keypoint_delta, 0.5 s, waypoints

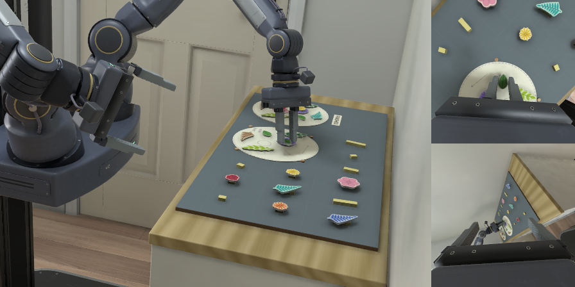R -74 406 1036, 80 42 42, -37 91 -20, 110. L 222 599 1468, 12 95 -28, -92 0 -40, 22. Base. Camera 653, 3 39 92, 100 -8 0

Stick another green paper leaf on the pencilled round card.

R500500500499500500500500499 L509506507499499501493499493 B500500500
